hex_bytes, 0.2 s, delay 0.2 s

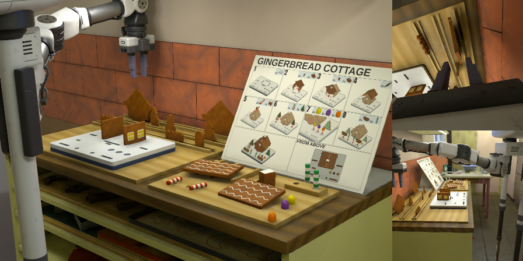R -193 337 2000, 1 100 -1, 72 0 70, 32. Base. Camera 1360, -1 26 97, 100 2 0

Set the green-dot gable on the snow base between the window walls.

80580180B800800800B59800800800
